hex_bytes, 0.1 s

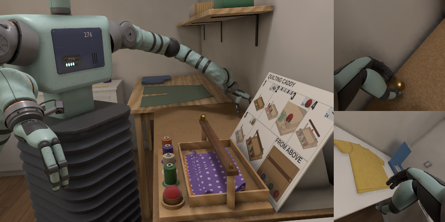R -206 229 394, 16 97 -20, 62 -26 -74, 45, tips 13 10 105, 18 68 105, 3 68 105. L 350 387 1211, 0 100 0, -100 0 3, 32, tips 12 -17 104, 18 -61 105, 4 -62 105. Base. Camera 424, -2 29 96, 100 7 0

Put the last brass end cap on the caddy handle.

8008008008008008007068008008008008008008008008008028028677E17F67FE9B7800800800800800800800800800800800800
